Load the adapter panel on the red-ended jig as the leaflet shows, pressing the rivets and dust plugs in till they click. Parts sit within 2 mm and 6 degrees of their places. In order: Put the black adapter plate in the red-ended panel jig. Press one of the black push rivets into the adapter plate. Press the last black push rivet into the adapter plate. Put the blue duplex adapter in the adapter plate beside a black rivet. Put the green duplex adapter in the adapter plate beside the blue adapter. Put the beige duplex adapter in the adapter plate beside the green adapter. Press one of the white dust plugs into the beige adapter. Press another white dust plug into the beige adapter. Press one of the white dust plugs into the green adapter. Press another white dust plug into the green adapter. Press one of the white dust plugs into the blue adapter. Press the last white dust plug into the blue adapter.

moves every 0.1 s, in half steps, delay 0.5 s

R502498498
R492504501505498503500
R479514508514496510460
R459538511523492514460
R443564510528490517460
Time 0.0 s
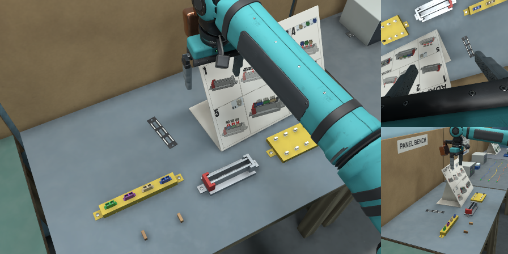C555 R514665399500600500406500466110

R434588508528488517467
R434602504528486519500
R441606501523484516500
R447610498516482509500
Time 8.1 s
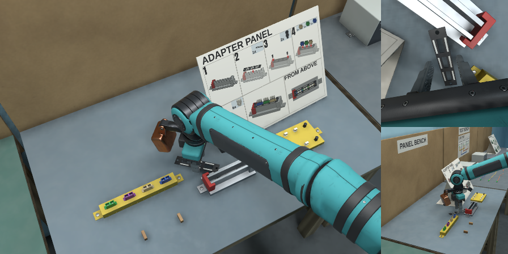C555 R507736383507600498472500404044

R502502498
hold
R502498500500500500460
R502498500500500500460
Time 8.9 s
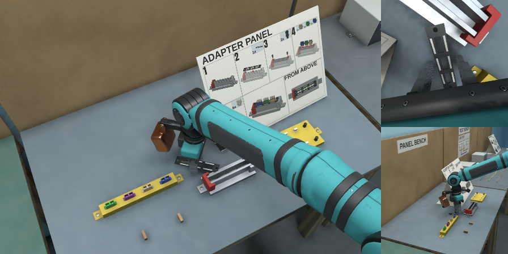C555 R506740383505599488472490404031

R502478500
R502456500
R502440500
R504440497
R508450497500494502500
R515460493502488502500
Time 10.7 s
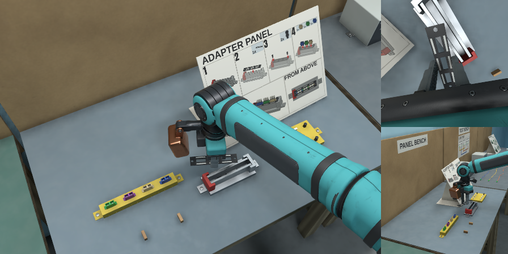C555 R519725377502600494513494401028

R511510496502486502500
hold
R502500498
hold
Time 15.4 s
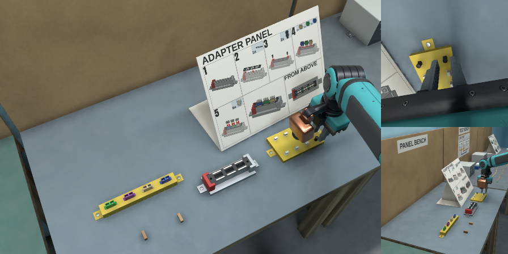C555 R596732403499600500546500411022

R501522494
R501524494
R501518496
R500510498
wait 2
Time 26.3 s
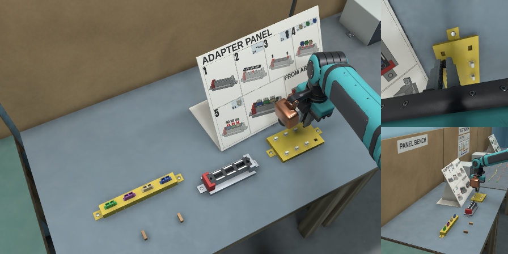C555 R584728412500600500546500411008

R384486424
R384490424
R384494424
R384496424
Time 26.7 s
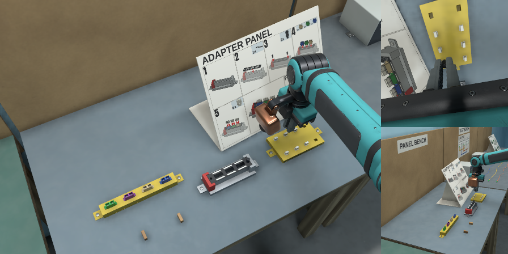C555 R567722401501600500546500411008

R384500424
R387506425
R394514430
R403522436
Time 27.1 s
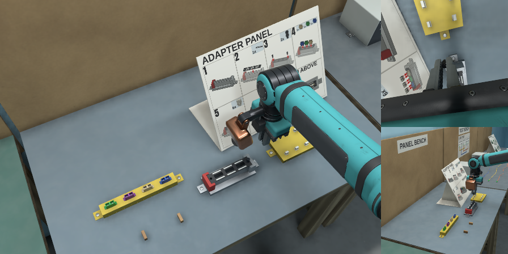C555 R548720388501600500546500411008

R428528452
R451528468
R477520484
hold
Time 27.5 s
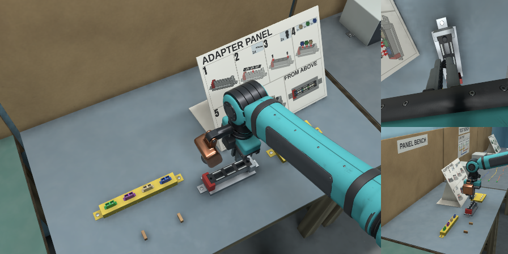C555 R526721374501600500546500411008

hold
hold
R502498498
hold
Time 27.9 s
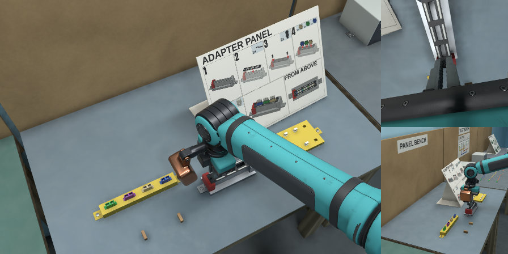C555 R516725367501600500546500411008

hold
R504498497
hold
hold
R502498500
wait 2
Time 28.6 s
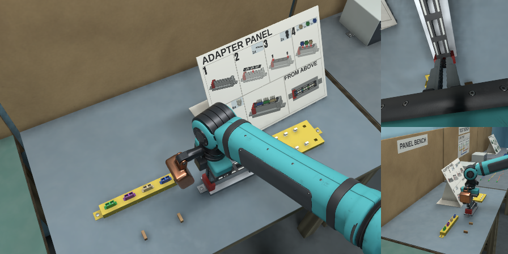C555 R515726367500600500546500411008

hold
R500502500
R500506500
R500510500
R502510498
R502510498
R502510498
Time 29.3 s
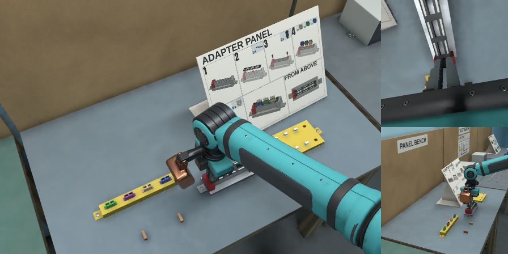C555 R515726367500600500546500411008

R502512500
R502512500
R502512500
hold
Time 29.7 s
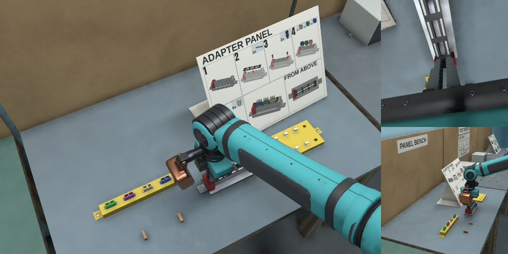C555 R515728367500600500546500411008

R502498500500500500500
hold
hold
hold
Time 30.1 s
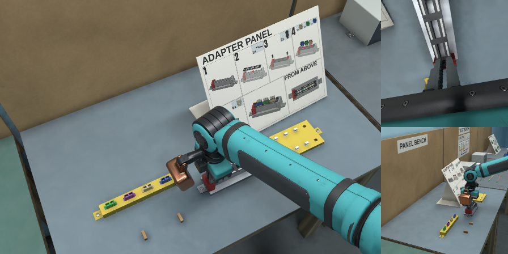C555 R515730367500600500546500411008

hold
hold
R502498498500500500514
R502498498500500500510
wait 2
R502494500
R502480500
R496470499502500502500
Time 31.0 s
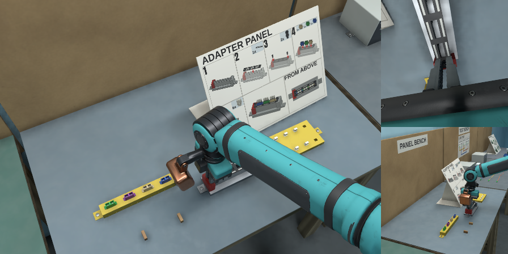C555 R515730367500600500546500411021

R482466501507500505500
R464470503512500510503
R442480505515500514500
R428488505515500516500
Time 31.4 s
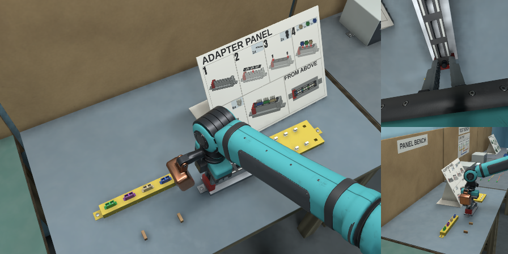C555 R515728367500600500546500411018

R420496505515500516500
R418500505513500514500
R421504502503500506500
R425512500493500497500
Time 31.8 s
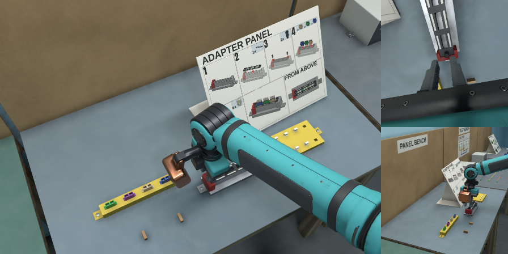C555 R510724367495600505546507411021

R433518498486500488500
R443522498485500486500
R461522497485500484500
R481520495487500486500
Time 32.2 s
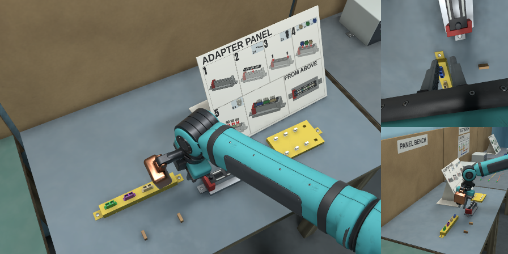C555 R496724368488599512545516412021

R493510495490500492500
hold
hold
R502498500
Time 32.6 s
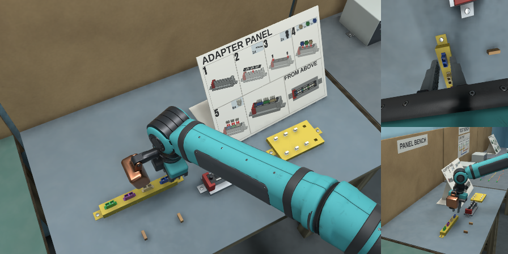C555 R485728368497600503545504411021

hold
hold
hold
hold
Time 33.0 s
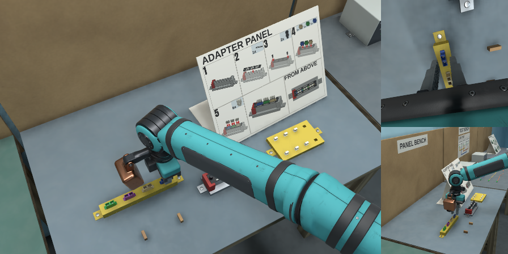C555 R484730368500600500545500411021

hold
R502496502
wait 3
R502510498
R501522496
R502526498
R502520498
hold
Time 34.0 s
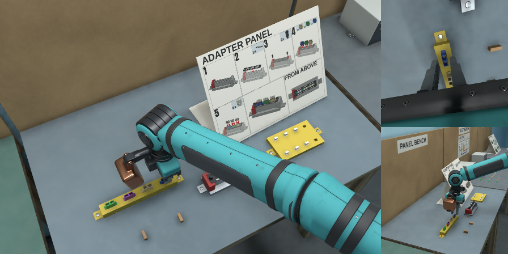C555 R484729368500600500545500411021

hold
hold
R502498500500500500478
hold
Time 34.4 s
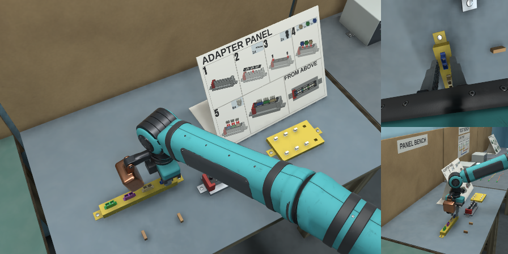C555 R484734368500600500545500411021

hold
hold
hold
hold
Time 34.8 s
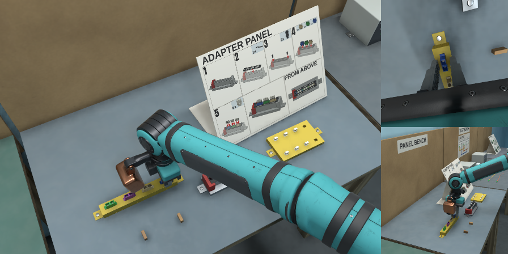C555 R484734368500600500545500411009

R502476498
R506454499
R522442500
R543444500
R569450502
R590456502
R602460504
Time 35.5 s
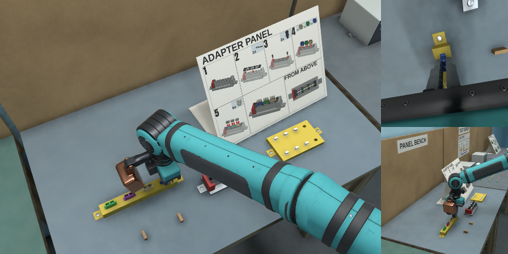C555 R484733368500600500545500411008

R608468503
R611478504
R608488503
R590504502
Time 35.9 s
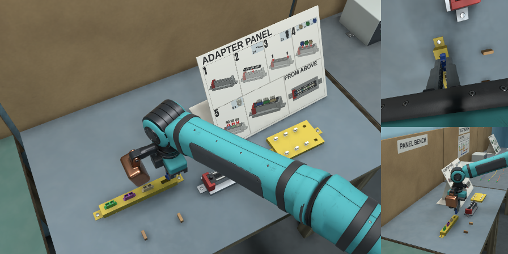C555 R492723368500600500546500411008

R565520502
R537530501
R516530499
R506520499
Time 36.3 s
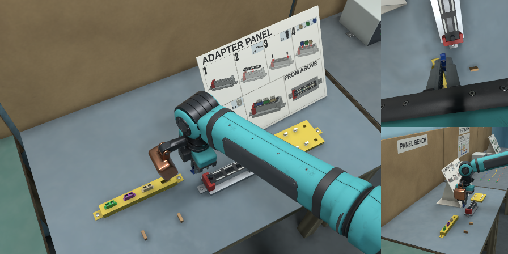C555 R510719369499600500546500411008

R502508498
hold
hold
hold
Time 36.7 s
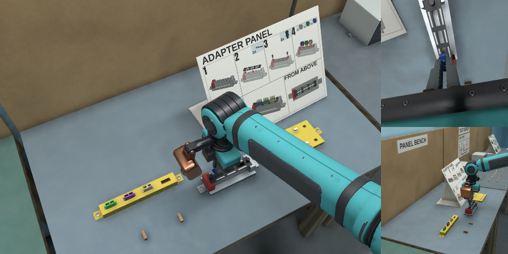C555 R521723370500600500546500411008

R502502498
R500504498
R500508498
R500510500
R502512500
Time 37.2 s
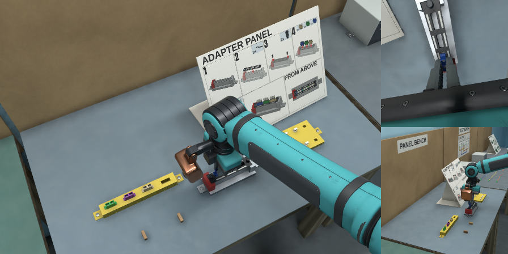C555 R521724370500600500545500411008

R502512500
R502512498
R502512498
R502512498
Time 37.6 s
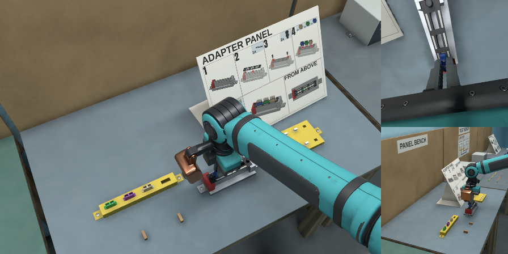C555 R521726369500600500545500411008

R502512498
R502512498
R502512498
R502514498
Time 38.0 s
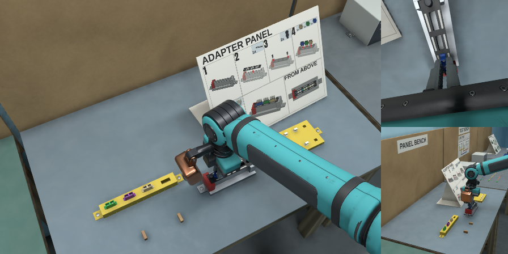C555 R521728370500600500545500411008

R502498500
hold
hold
hold
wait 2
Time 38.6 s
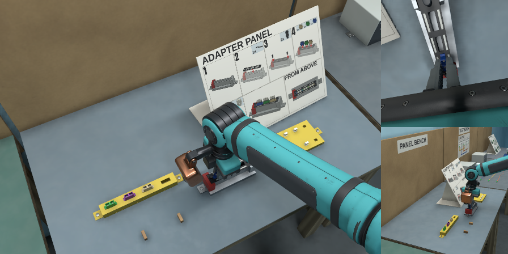C555 R521729370500600500546500411008

R502498498500500500514
R502498498500500500510
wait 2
R500494498
R500482500
R493470497505500503500
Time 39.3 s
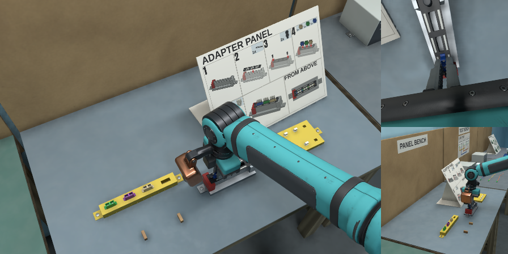C555 R521729370500600500545500411021

R468462494514500512500
R437464487524500520504
R403474481527500528500
R382482477528500531500
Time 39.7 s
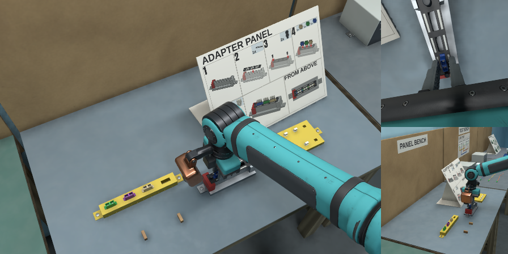C555 R521729369500600500545500411018

R371490473528498533500
R367494472525498534500
R368496467518498531500
R368500465508498523500
